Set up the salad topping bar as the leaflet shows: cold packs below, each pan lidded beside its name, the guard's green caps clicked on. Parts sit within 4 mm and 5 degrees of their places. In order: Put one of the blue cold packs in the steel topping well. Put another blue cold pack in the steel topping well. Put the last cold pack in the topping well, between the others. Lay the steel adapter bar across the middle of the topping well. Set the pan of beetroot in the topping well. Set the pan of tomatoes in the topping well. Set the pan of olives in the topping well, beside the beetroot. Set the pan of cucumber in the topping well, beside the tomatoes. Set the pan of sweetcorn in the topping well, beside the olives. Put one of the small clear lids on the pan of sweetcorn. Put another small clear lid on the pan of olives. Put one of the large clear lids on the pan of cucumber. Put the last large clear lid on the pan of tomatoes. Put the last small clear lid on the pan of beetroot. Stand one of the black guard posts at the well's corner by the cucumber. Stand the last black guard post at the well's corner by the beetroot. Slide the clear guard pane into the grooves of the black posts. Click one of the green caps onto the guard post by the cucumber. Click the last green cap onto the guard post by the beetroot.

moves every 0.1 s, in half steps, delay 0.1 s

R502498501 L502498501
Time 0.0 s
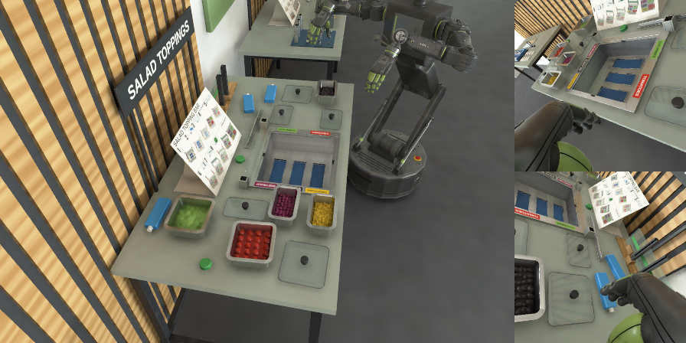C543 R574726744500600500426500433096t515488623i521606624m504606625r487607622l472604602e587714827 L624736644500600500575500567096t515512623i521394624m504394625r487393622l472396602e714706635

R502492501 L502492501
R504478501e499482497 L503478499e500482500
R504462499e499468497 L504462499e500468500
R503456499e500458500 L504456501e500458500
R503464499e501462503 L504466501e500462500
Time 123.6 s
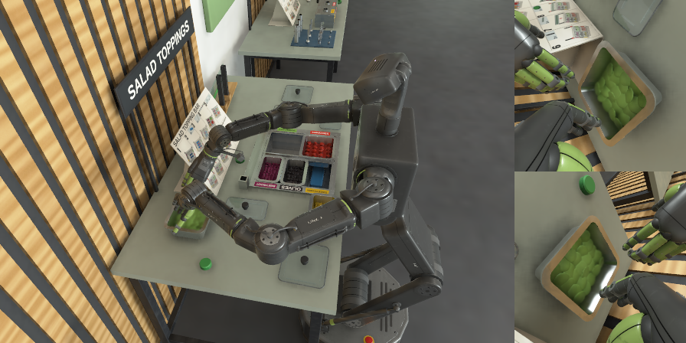C543 R430756516459581542463528411096t515489624i521602626m504604625r488605622l472603603e521713556 L418755467445581479496472404096t515510624i521399626m504396625r487395621l472397603e499711406

R501524503501498503500 L504522506500502500500e497506508
R503542505t500507500i500497499m500495500r500495500l500497502 L506540508i500504500m500505500r500506500
R504556506t500504500i500499499m500495500r500498500l500498501 L507550511t500496500i500501499m500503500r500505500
R503556505t500501500m500499500 L506554508t500492501i500501500m500502500l500504502
R503552503t500507501i500494501m500497500l500498501 L505548504t500498500m500502500l500499500
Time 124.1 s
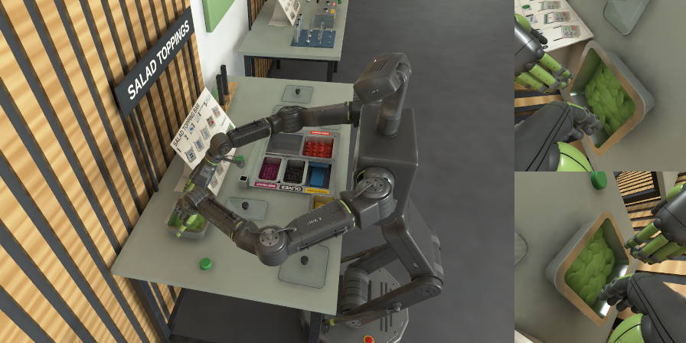C543 R430767516458580542463528411084t515498624i521596625m504597625r488596622l472597606e522718556 L419765469445581480495472404082t515502625i521405626m504404625r487403621l472401605e499714407

R504542501t500504500i500498500m500499500e505512491 L504540501t500489501i500505501m500503500l500503501
R504532499t500509501i500496501m500497501e501508490 L504530501t500503500i500498500m499500500
R504518506499500502500t500497499i500502499m500498500 L503518497t500492500i500503500m500503500
R508508513i500502500 L504506489t500506499i500498499m500499500
R511498518 L503498484
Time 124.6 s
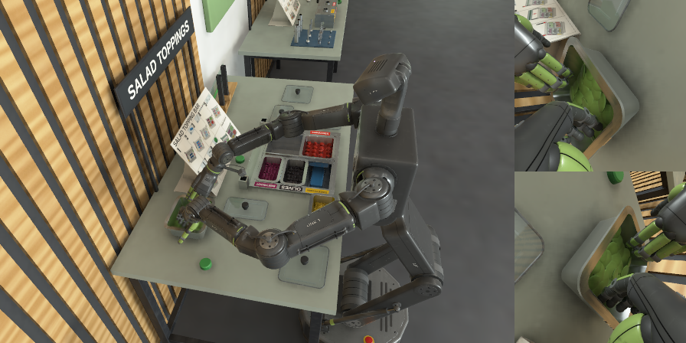C543 R430776517458580542463527411075t515504625i521592625m504594625r488595622l472596607e522722554 L419774469445581480495472404072t515495626i521408626m504407625r487405621l473408608e499719408

R511496518 L503496484
R511498518t499497500 L501498484
R510498520t499497500 L501498484
R509498522 L501498484
Ri500493501m500494501 Li501506501m500505500
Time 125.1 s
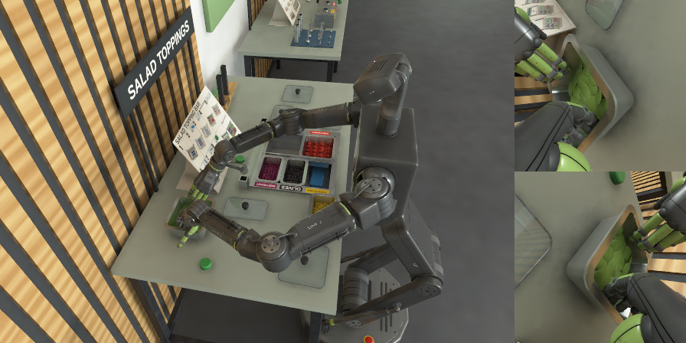C543 R431776520457580541464527411086t515499624i521600624m504599625r488596622l472596607e524723559 L419774465444581481495473404085t515501625i521401624m504401625r487405621l473408608e501719405

Rt500498500i500491502m500492501 Lm500507501
Ri500489502m500490501r500499500 Li501509502m500509501
Ri500488502m500489501r500498500 Li501511502m500510501
R503492516i500487502 L499490489i500512502
R503476516i500486501m500488500 L499476489i500512502m500511500
R508464520t501500500i500486501m500488500 L505464491i500513502m500512500
R522464522t500501500i500485501m500487500r500501500 L516462495i500514502m500513500
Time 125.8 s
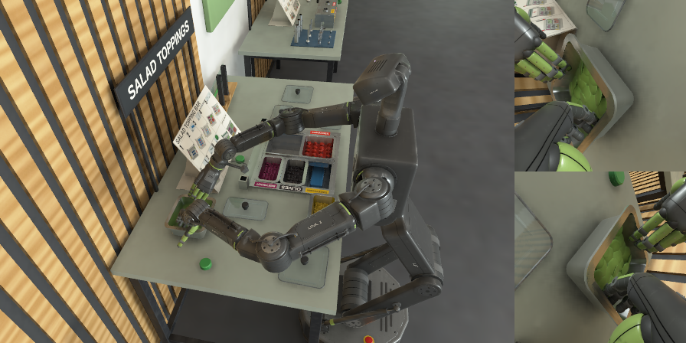C543 R432774520457581541464526410087t515497624i521599625m504599625r488594622l472596607e524723560 L419772466445581481494473404085t515501625i521400625m504401625r487405621l473408608e501718405

R540470530t500502500i500486501 L535466501i500515502m500514500e504480480
R558470541i499485501m499487499 L552468509i499516502
R570470555 L564468522i499516501m500514499
R578470568i499485501m499487499 L575466536i499517501m499514499
R581468580i499485502 L575466546m499515499
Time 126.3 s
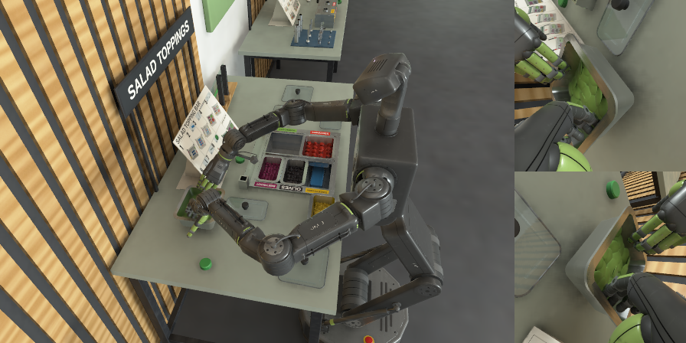C543 R443766524457581540465526410082t515499624i521597625m504596625r488595622l472596607e529721575 L430764471444581481494474404083t515501625i521402625m505403625r487405621l473408608e502714400

R580470588i499484502 L573468554i499517501
R574472593m500487500 L568470561m500514500
R568472599i500483502 L562472565m500514500e481484538
R562474603i500483501m500486500 L554472571i500517501m500514500
R555476607504504499500i500482501e574476567 L547474575m500515500
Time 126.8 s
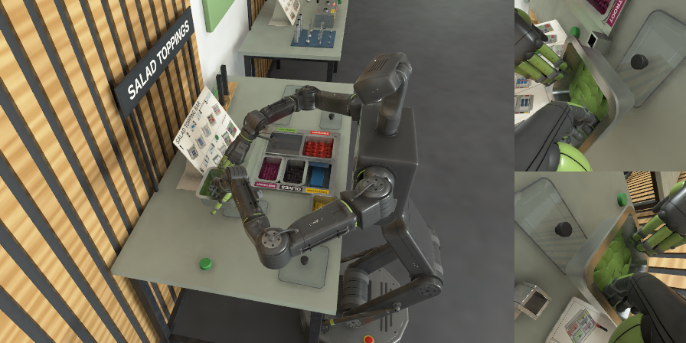C543 R463759543457581540465526410082t515499624i521597625m504596625r488595622l472596607e544720597 L451757489444581481494473404081t515501625i521404625m504404625r487405621l473407608e499711405

R544478608i499481501 L536478575i500518501
R529480601m499486499 L521482568497496501500m500515499
R517484588 L507484553i499518501
R508488570i500481501 L499488535i499518501
R502492549i500481501m500486499 L493492515i499519501
